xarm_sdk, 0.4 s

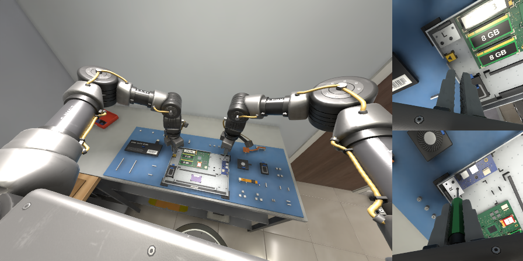R 533 -44 120, 0 0 -100, -96 27 0, 16. L 481 228 98, -8 7 -99, -62 -79 0, 9. Base. Head 14 48. Camera 126 19 693, 65 16 -74, 24 -97 0
right.set_servo_cartesian([533.1, -44.5, 119.9, -180.0, 0.0, -105.9])
right.set_gripper_position(121)
left.set_servo_cartesian([481.1, 228.0, 98.1, -179.9, 6.0, -38.2])
left.set_gripper_position(70)
base.move(0.0, 0.0, 0.0)
head.move(13.9, 47.9)

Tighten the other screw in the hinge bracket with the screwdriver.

right.set_servo_cartesian([534.0, -44.2, 120.7, -180.0, 0.0, -53.6])
right.set_gripper_position(0)
left.set_servo_cartesian([481.4, 228.0, 98.3, -179.9, 6.0, -38.2])
left.set_gripper_position(74)
head.move(13.8, 47.9)
